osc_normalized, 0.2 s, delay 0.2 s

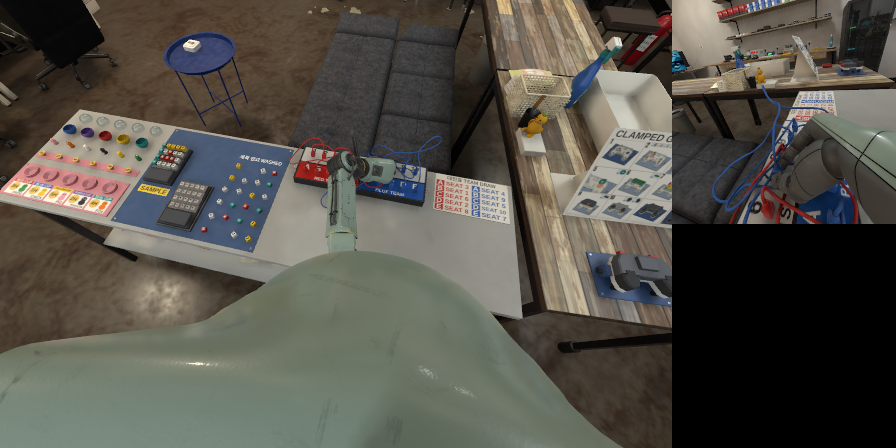R 773 0 63, 67 3 -74, 0 -100 -4, 0, tips 20 43 148, 22 69 150, 9 55 76, -13 52 67. Base. Camera 91 15 848, 46 10 -88, 23 -97 0

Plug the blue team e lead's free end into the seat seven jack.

[0.000, 0.021, 0.000, -0.002, 0.006, -0.065, 1.00, 0.000, 0.000, 0.000, 0.000, 0.000, 0.000, 0.000, 0.000, 0.000, 0.000, 0.000, 0.000, 0.000, 0.000, 0.000]
